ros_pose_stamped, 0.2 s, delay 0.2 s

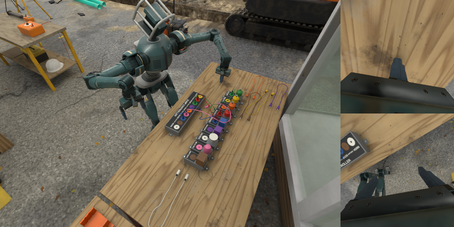R 399 -442 235, 0 0 -100, 0 -100 0, 110. L 409 367 23, -1 0 -100, -96 -27 0, 0. Base. Camera 1086 -725 988, -53 42 -74, 65 75 -4
right_pose: {position: {x: 0.3992, y: -0.4422, z: 0.2352}, orientation: {x: -1.000, y: 0.000, z: 0.000, w: 0.000}}
right_gripper: {position: 0.1100}
left_pose: {position: {x: 0.4093, y: 0.3673, z: 0.0226}, orientation: {x: 0.797, y: -0.603, z: -0.003, w: 0.001}}
left_gripper: {position: 0.0000}
base: {forward: 0.0000, left: 0.0000, turn_left: 0.000}

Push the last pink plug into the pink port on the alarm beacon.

right_pose: {position: {x: 0.3990, y: -0.4421, z: 0.2352}, orientation: {x: -1.000, y: 0.000, z: 0.000, w: 0.000}}
left_pose: {position: {x: 0.4112, y: 0.3614, z: 0.0493}, orientation: {x: 0.820, y: -0.573, z: -0.007, w: 0.001}}
left_gripper: {position: 0.0250}
base: {forward: -0.0001, left: 0.0001, turn_left: 0.000}
